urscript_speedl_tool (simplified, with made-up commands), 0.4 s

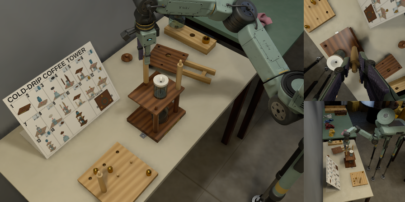R -21 825 861, 0 100 0, -35 0 94, 20. Base. Camera 1156, 0 78 62, 100 0 0

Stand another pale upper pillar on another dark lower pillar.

speedl(in_tool([0.001, 0.002, 0.020, 0.00, 0.00, 0.00]), a=5)
rq_move(234)
set_base([0.000, 0.000, 0.000])
